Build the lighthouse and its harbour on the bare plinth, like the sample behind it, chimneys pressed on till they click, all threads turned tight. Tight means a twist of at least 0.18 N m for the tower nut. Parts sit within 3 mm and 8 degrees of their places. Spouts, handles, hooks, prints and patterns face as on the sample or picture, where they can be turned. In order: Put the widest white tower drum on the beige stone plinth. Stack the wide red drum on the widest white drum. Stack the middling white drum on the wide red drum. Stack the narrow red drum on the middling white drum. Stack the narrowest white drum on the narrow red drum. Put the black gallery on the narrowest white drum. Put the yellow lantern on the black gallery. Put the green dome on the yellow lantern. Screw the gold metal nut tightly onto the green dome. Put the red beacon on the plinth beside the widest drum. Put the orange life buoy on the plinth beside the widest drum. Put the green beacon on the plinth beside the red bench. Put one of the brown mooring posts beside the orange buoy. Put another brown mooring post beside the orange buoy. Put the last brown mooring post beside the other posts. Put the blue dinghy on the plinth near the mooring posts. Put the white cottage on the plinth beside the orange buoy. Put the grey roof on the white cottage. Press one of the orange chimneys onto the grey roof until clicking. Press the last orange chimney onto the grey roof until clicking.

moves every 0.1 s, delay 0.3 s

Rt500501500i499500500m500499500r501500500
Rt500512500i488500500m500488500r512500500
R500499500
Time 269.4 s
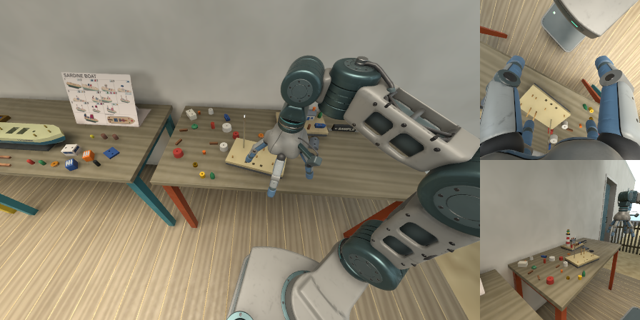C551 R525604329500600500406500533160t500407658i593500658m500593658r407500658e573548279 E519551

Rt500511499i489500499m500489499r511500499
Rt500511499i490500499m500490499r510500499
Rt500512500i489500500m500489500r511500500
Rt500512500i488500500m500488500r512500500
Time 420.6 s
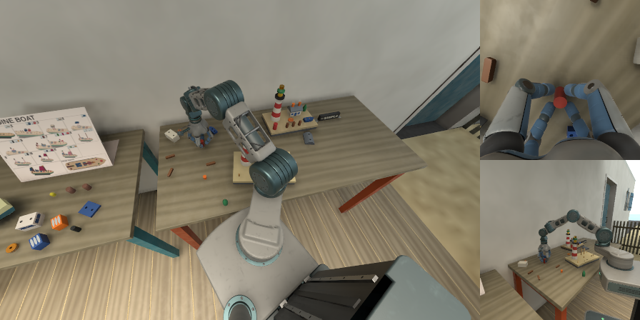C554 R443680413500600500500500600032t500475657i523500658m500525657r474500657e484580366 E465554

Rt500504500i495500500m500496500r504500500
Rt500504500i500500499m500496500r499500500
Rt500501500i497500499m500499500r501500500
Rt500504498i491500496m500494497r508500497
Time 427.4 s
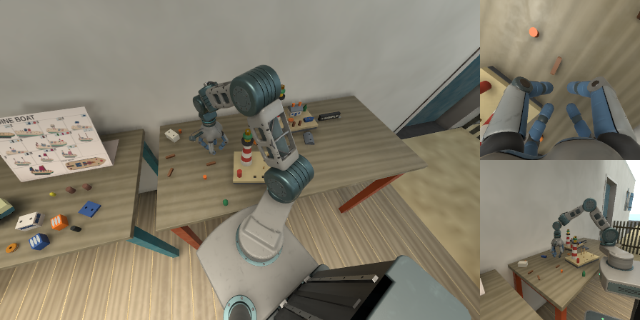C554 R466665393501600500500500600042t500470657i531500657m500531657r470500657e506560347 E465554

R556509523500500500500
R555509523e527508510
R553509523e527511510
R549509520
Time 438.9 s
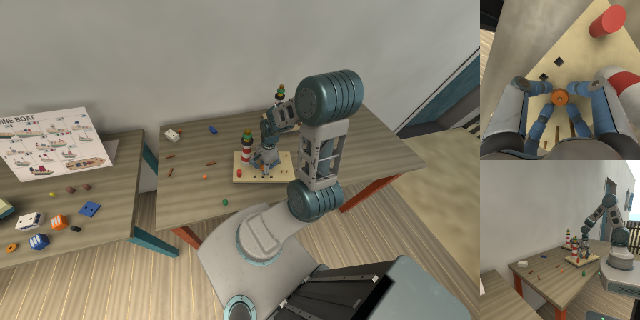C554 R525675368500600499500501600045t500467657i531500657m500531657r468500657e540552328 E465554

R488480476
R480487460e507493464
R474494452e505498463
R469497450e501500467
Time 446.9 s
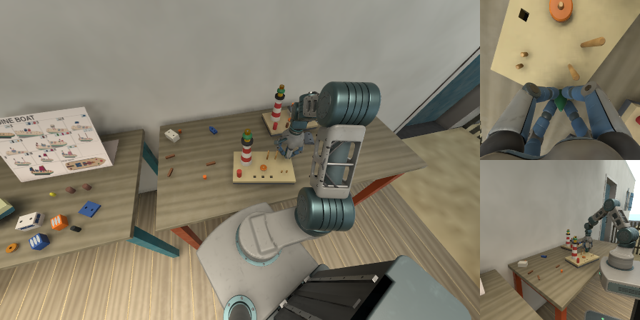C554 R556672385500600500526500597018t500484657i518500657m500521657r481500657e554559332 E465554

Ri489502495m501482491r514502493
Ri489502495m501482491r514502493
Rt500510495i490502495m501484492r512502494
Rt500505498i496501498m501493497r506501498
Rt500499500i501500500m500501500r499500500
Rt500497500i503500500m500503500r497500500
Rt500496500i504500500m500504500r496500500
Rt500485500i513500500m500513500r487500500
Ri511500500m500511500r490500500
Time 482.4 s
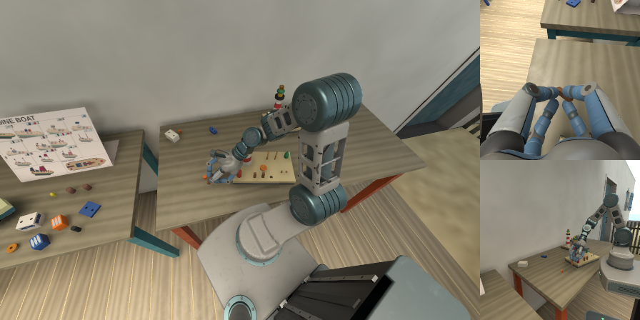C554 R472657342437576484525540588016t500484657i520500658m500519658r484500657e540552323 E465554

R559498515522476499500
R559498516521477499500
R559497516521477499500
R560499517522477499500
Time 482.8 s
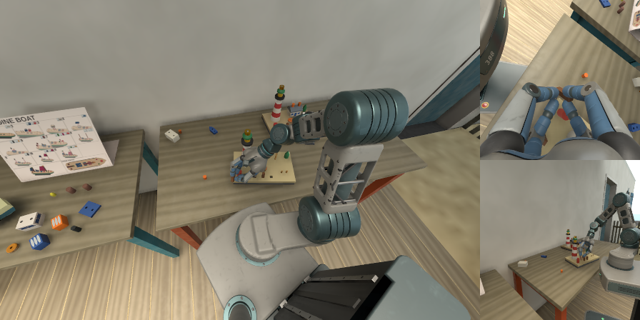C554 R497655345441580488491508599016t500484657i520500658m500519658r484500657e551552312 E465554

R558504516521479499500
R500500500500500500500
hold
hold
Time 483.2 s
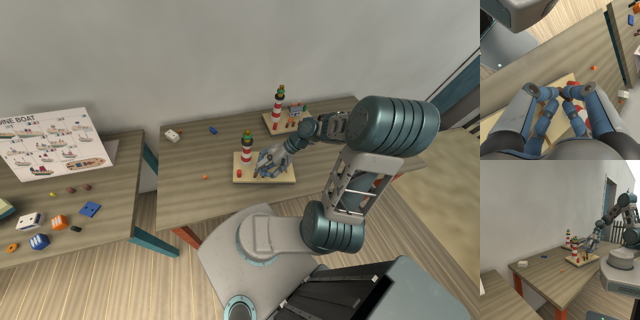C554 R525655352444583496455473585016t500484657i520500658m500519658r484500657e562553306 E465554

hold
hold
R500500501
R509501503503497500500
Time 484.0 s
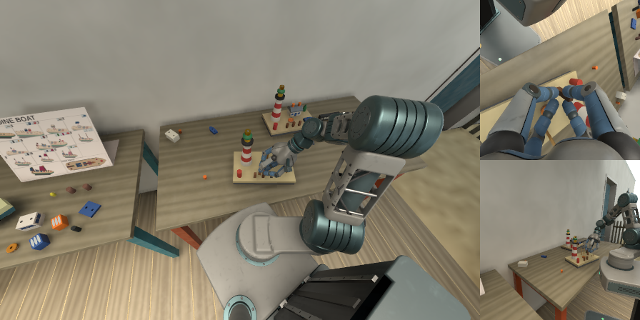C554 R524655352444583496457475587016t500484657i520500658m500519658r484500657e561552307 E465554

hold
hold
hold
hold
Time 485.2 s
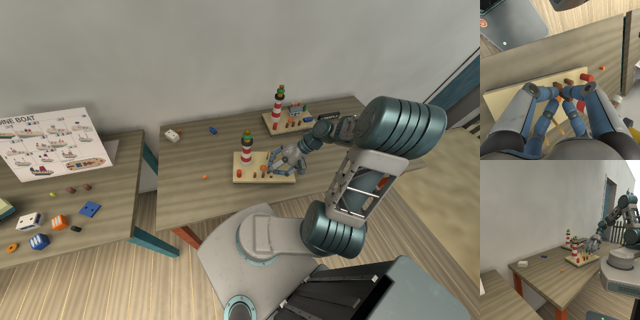C554 R532657354445583498448467579016t500484657i520500658m500519658r484500657e563554308 E465554

hold
hold
hold
hold
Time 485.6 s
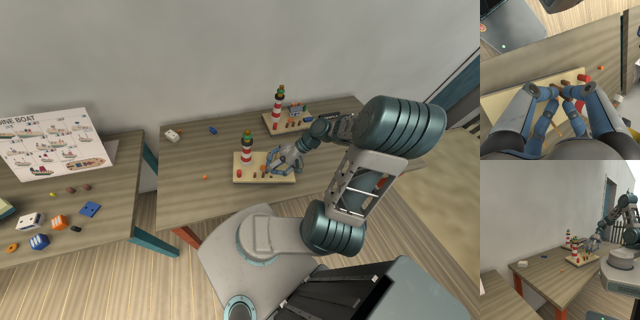C554 R531656354445583498449468580016t500484657i520500658m500519658r484500657e563553308 E465554

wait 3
Re499497502
hold
Re497495505
hold
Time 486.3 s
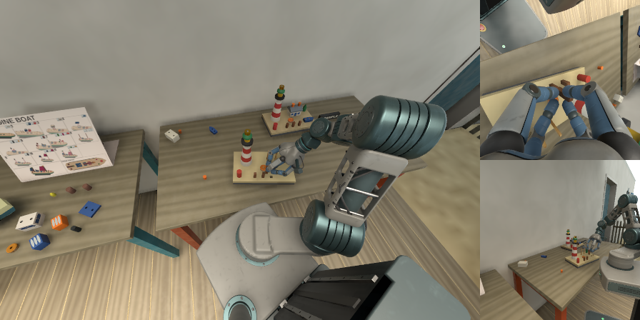C554 R531656354445584498449468580016t500484657i520500658m500519658r484500657e563553308 E465554

hold
hold
hold
hold
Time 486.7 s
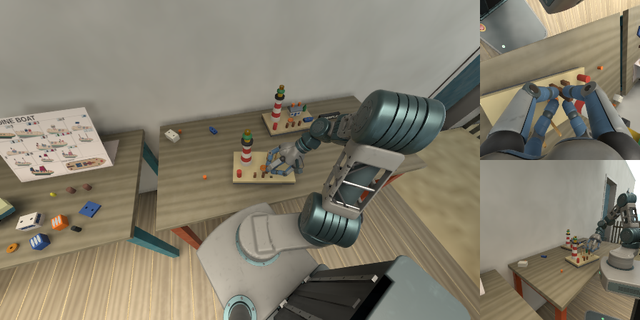C554 R531657354445583498449468580016t500484657i520500658m500519658r484500657e562552309 E465554

R509502502503497500500
R518506504506494500500
R520512505506493500500
R516517504505494500500
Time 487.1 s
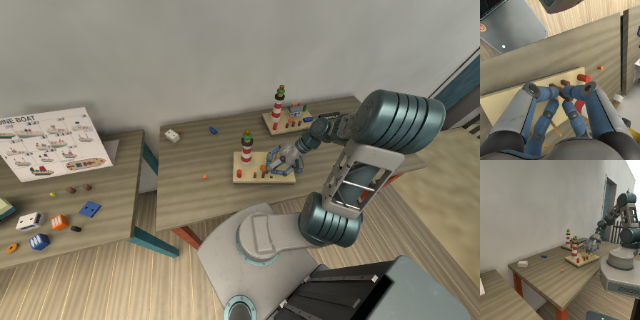C554 R531657354445583498449468580016t500484657i520500658m500519658r484500657e562552309 E465554

R508519502503497500500
R503517501
R501511500
hold
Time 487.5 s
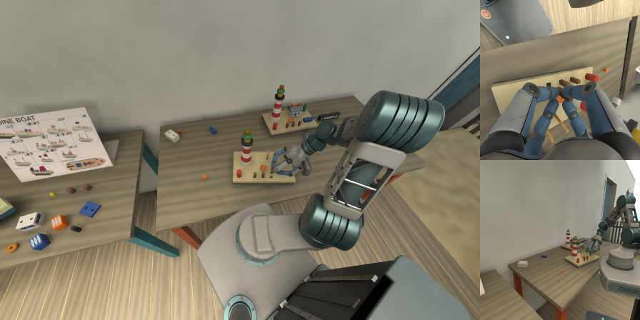C554 R539662356445583500442461571016t500484657i520500658m500519658r484500657e567555314 E465554

hold
hold
hold
R499501500
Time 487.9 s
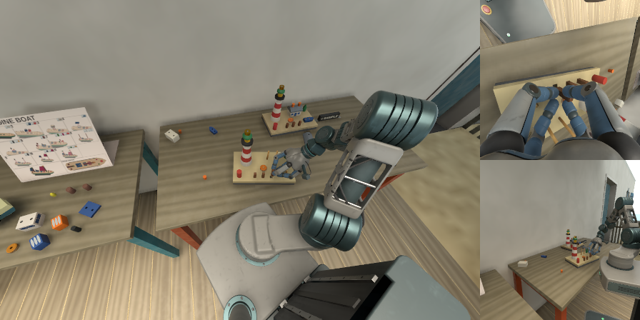C554 R539666356445583500441461571016t500484657i520500658m500519658r484500657e568556316 E465554

R499503499501500501500
R500505499
R500506500500500502500
R500506500
R500505500
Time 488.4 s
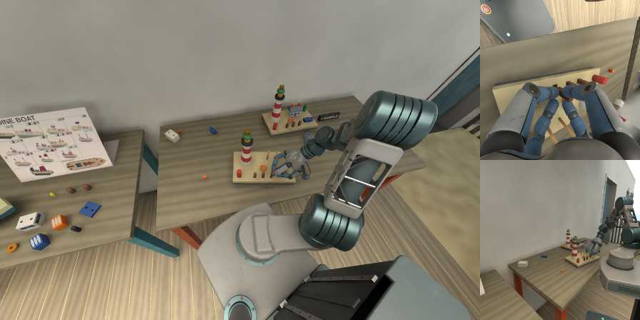C554 R539667356445583501442461571016t500484657i520500658m500519658r484500657e569557316 E465554

R500505500
R500505500
R500503500
R500501500
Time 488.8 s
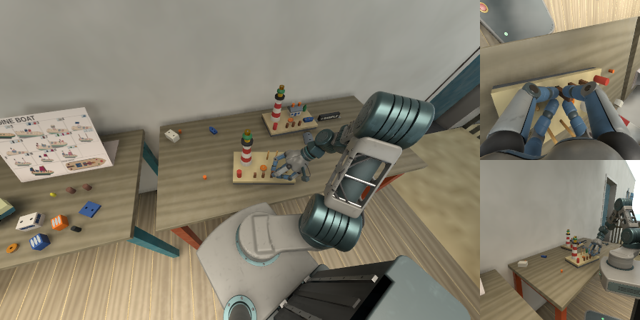C554 R539669356443582500442460571016t500484657i520500658m500519658r484500657e570558318 E465554

hold
hold
R500505500
R500509499
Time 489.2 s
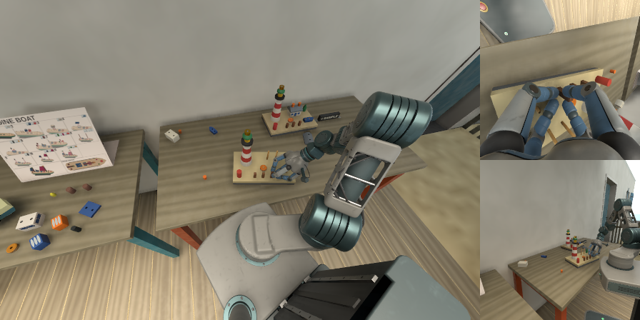C554 R539671356443582501442460571016t500484657i520500658m500519658r484500657e570559319 E465554

R500507500
hold
hold
Ri505500500m500505499r499500501
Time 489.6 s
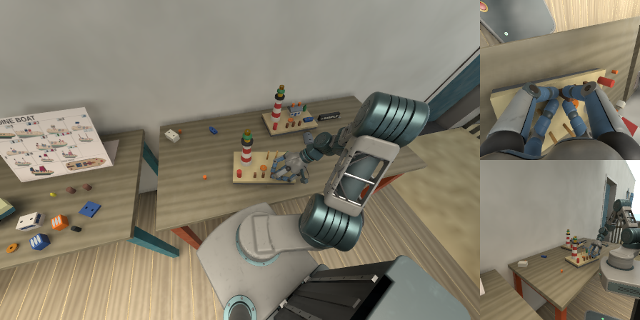C554 R539673356443582500442460571016t500484657i520500658m500519658r485500657e571560320 E465554

Rr499500502
Ri505500499m500505499
Ri503500500m500505501
Ri501500500m500503501r498500501
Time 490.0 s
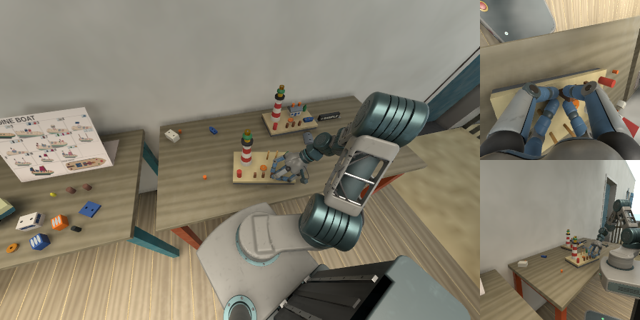C554 R539673356443582501442460571018t500484657i522500658m500521658r485500657e571560320 E465554

Ri499500501m500501501r498500500
Rr498500499
Ri499500500r496500499
hold
R500500500
Rr496500502
Rr498500502
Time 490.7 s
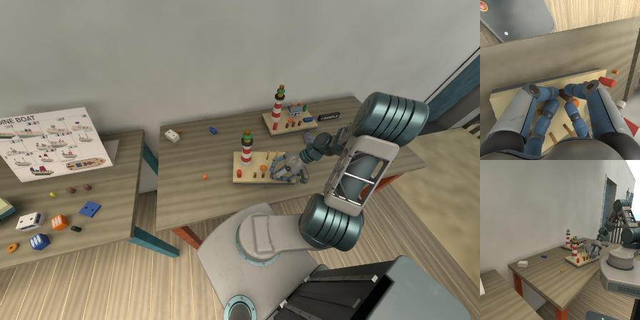C554 R539673356443582501442460571023t500484657i524500658m500526658r484500656e571560321 E465554

R501499500t500491500i501500499m500499499r491500501
R507489500t500479500i513500499m500511499r476500500
R513476501t500472500i523500500m500522499r461500499
R510460502500499500500t500478500i521500500r472500499
R501450508501498499500r487500500
R490454524501496497500t500495500r500500501
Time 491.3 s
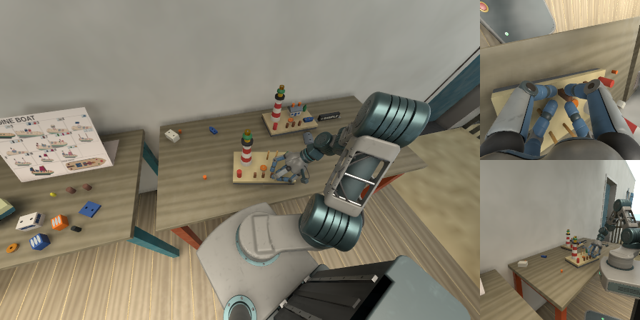C554 R540671356443582501442460571033t500475657i527500657m500527658r476500657e571559319 E465554

R481466540501493495500
R476484552502491494500
R473499557503490493500r501500500
R472507559503490492500e484514548
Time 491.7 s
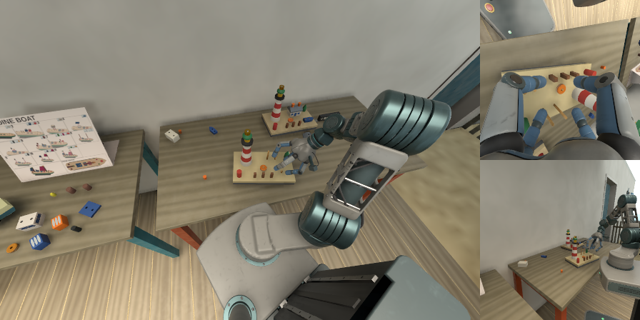C554 R541653361445584500439460569075t500453657i547500658m500547657r450500657e566552312 E465554

R472508559503490492500
R469508557504490492500
R465509555504490492500
R460510552504490491500
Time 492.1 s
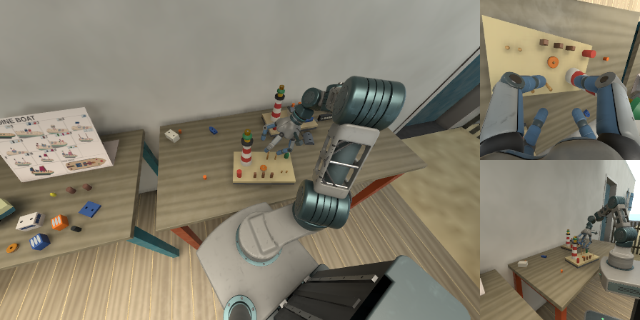C554 R530650387457590495425467556076t500452657i547500658m500548657r452500658e557557334 E465554

R456510548505490491500
R451509543505490491500
R447509538504490491500
R444509533504490491500
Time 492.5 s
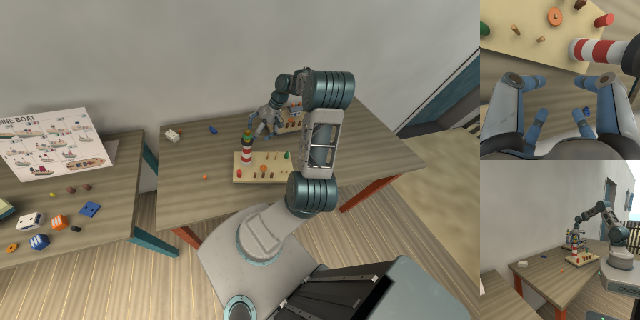C554 R515654410469595494413474542076t500452657i547500658m500548657r452500658e543564353 E465554

R441509529504490492500e452521525
R439509525504490492500e450524522
R439510524504490492500
R440512523504491492500
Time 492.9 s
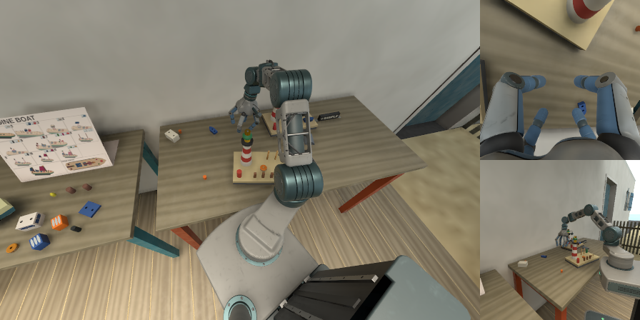C554 R496657424480598494406483529076t500452657i547500658m500548657r452500658e528570364 E465554

R443516521504491492500
R454523517503492493500
R466529512503495495500
R481529507502497498500
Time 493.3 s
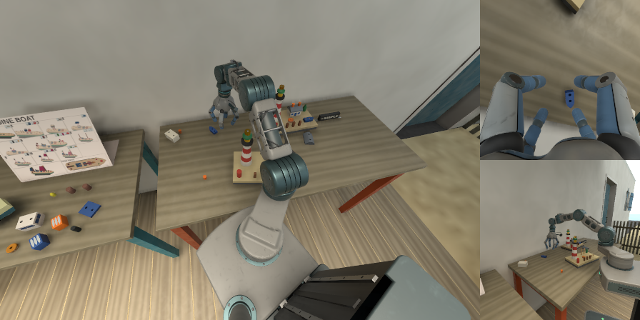C554 R471661435493600497401493515076t500452657i547500658m500548657r452500658e506581374 E465554

R492524503
R498515501
hold
R500501500501500499500
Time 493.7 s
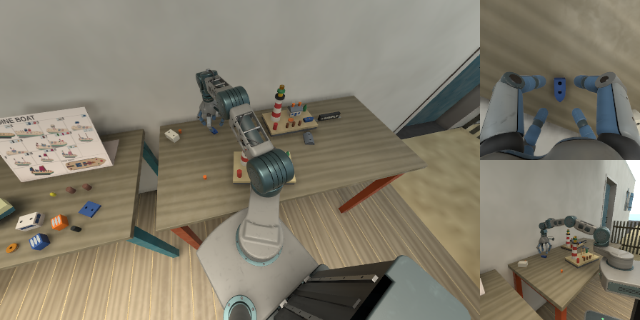C554 R456672441500600499400500506076t500452657i547500658m500548657r452500658e490592379 E465554

hold
R500500500500500500500
hold
hold
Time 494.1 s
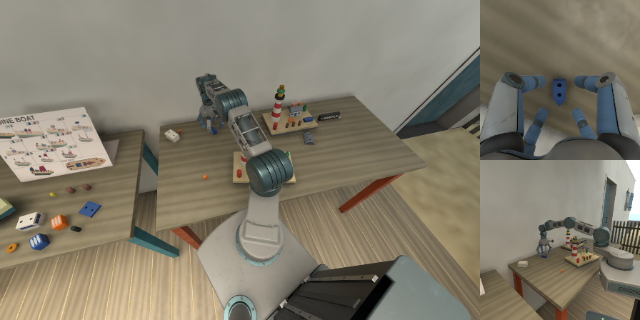C554 R456676441500600500400500506076t500452657i547500658m500548657r452500658e488594379 E465554

R500507500t500506500i495500500m500494500r505500500
R500514500t500510500m500490500
R500516500t500505500i495500500m500495500r505500500
R500514500t500505500i495500500m500495500r505500500
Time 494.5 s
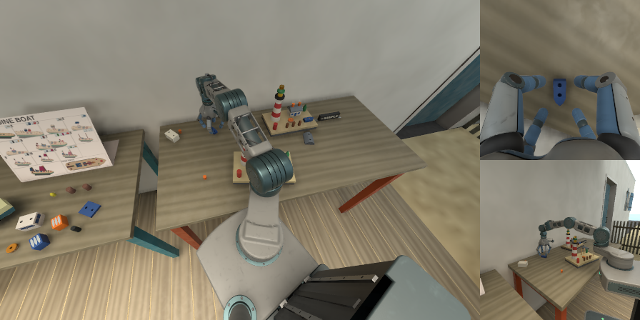C554 R456676441500600500400500506076t500452657i547500658m500548657r452500658e488594379 E465554

R500510500i495500500m500497500r505500500
R500507501t500503499i496500499m500496499r504500499
Rt500509497i487500496m500486496r514500496
Rt500500501i498500500m500499500r502500500
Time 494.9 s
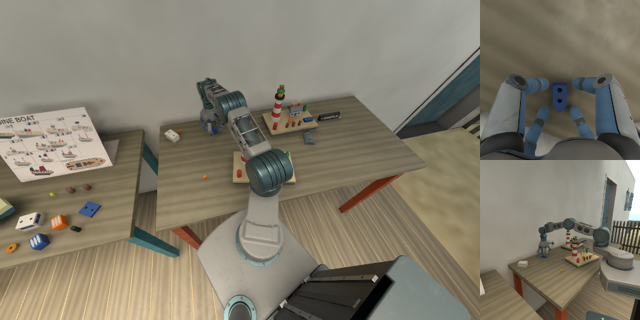C554 R456683441500600500400500506060t500461658i541500658m500540657r459500658e488598380 E465554

Rt500498501i501500501r499500501
Rm500506502
Rt500505500i497500501m500498501r503500501
Rt500505500
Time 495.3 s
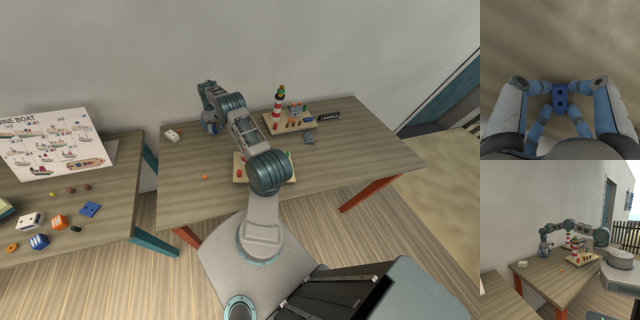C554 R456684441500600500400500506046t500467656i533500656m500532655r467500656e488598380 E465554

Rt500505500i495500500m500496500r505500500
Rt500505500i495500500m500495500r505500500
Rt500505500i495500500m500495500r505500500
Rt500499500i500500499m500499500r502500500
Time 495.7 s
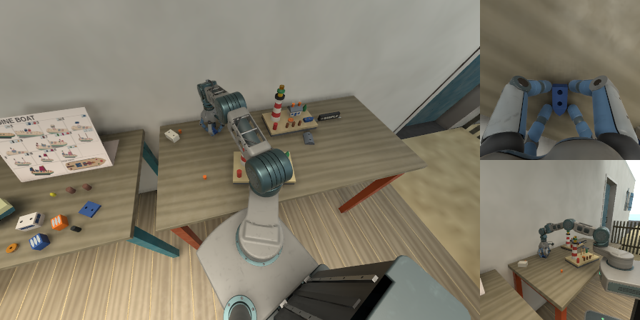C554 R456684441500600500400500506048t500467657i534500658m500534657r466500658e488598380 E465554

Rt500503498i494500498m500496498r505500498
Rt500504498i492500497m500494497r506500497
hold
Ri494500498
Rm500495499
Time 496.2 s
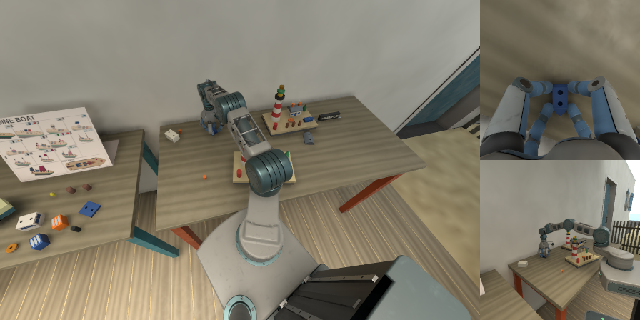C554 R456684441500600500400500506043t500469658i532500658m500531658r469500658e488598380 E465554

hold
hold
R510491496500504500500e511492496
R522483492500509500500
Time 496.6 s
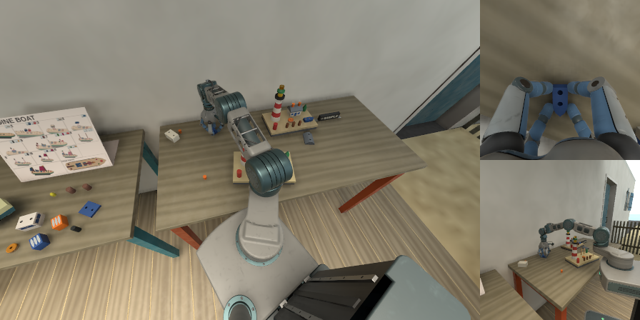C554 R456684441500600500400500506042t500470657i531500657m500531657r470500657e488598380 E465554

R540480487500516500500
R551482483500522500500
R558483480500525500500
R561484479499527501500
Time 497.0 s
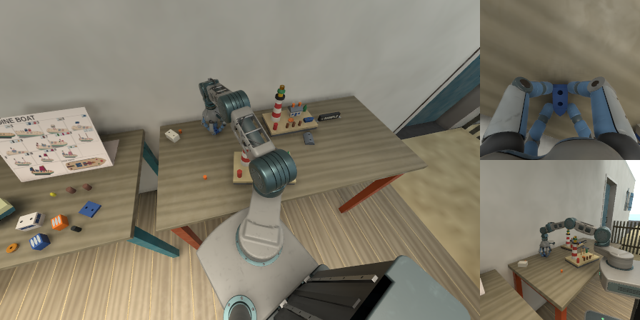C554 R460681440500600500401500512042t500470657i531500657m500531657r470500657e492594378 E465554

R561485479499528501500
R561485479499528500500e542478477
R562485479499529500500
R562485479499529500500
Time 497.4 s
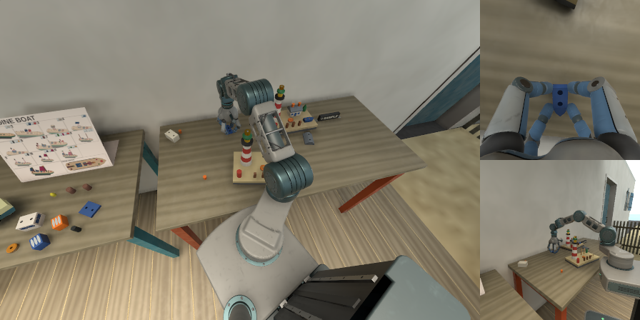C554 R484673432500600501412500547042t500470657i531500657m500531657r470500657e510579370 E465554

R561485480499529500500
R561485480499529500500
R561484479499528500500
R560485478499528499500
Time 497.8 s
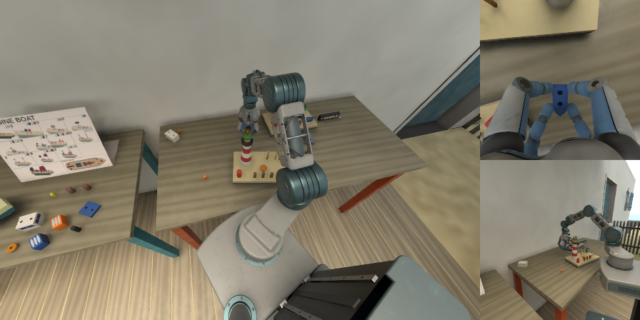C554 R511666422500600501440499580042t500470657i531500657m500531657r470500657e528569359 E465554

R556485472500529499500
R551484465500531500500e527486464
R541484456499532500500
R528486449499532500500
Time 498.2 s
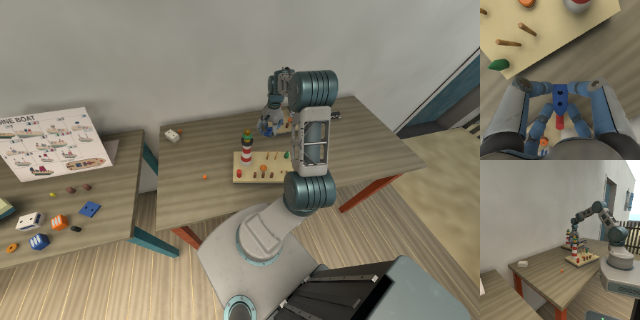C554 R537660413500600500479500598042t500470657i531500657m500531657r470500657e542562349 E465554

R511489443500531500500
R498492438500530500500
R490501438499528500500
R486512444499525500500
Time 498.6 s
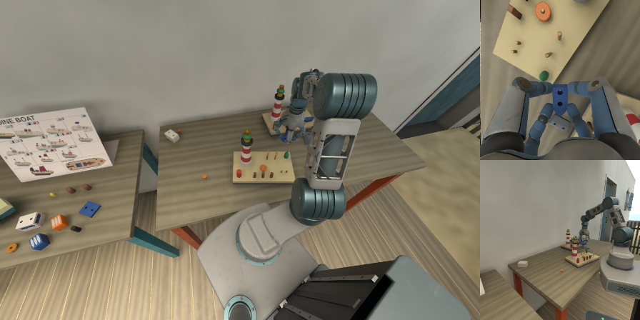C554 R555653394500600500527500596042t500470657i531500657m500531657r470500657e551554330 E465554

R489527460499517500500
R494537477499510501500
R497535491
R499526498
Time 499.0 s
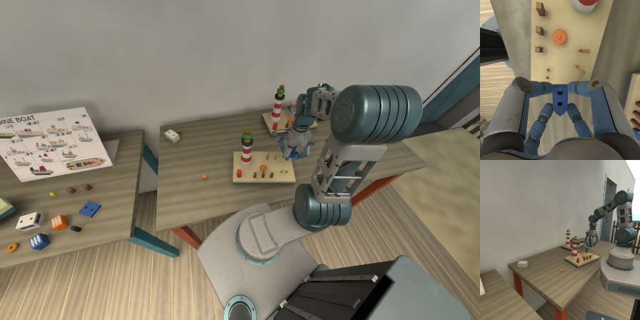C554 R553654369501600501564499577042t500470657i531500657m500531657r470500657e551548308 E465554

R500514499500500500500
hold
R500500500
hold
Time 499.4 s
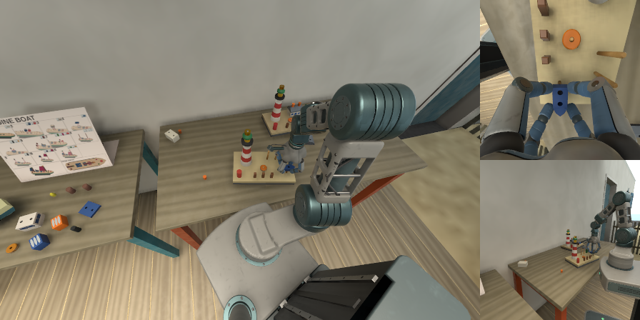C554 R551668362500600500571500570042t500470657i531500657m500531657r470500657e551549314 E465554

Ri494499498m501494498r505499499
hold
hold
R499501500
R499503500
